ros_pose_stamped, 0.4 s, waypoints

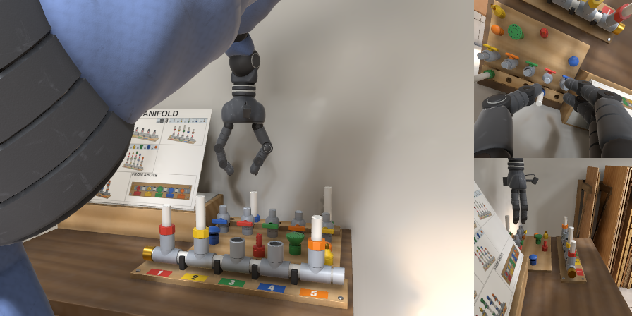R 769 -4 1017, -2 2 -100, -54 84 3, 40, tips 0 -32 176, 15 31 178, -15 30 178. Camera -35 -471 1168, 85 51 -14, 51 -86 -1
pose: {position: {x: 0.7691, y: -0.0042, z: 1.0174}, orientation: {x: 0.280, y: -0.960, z: -0.013, w: 0.009}}
gripper: {position: 0.0396}
thumb: {thumb_x: 0.0000, thumb_y: -0.0316, thumb_z: 0.1764}
index: {index_x: 0.0152, index_y: 0.0306, index_z: 0.1778}
middle: {middle_x: -0.0152, middle_y: 0.0304, middle_z: 0.1779}

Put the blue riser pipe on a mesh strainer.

pose: {position: {x: 0.8515, y: 0.0043, z: 0.9924}, orientation: {x: 0.480, y: -0.877, z: -0.013, w: 0.004}}
gripper: {position: 0.0398}
thumb: {thumb_x: 0.0000, thumb_y: -0.0316, thumb_z: 0.1765}
index: {index_x: 0.0152, index_y: 0.0304, index_z: 0.1778}
middle: {middle_x: -0.0152, middle_y: 0.0307, middle_z: 0.1780}
